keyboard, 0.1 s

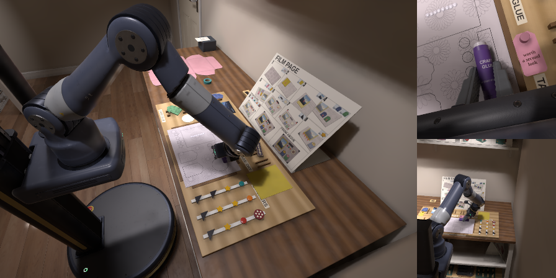R 59 558 476, -20 82 54, 94 0 35, 23. Base. Camera 594, 1 72 70, 100 -1 0

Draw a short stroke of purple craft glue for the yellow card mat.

> z13
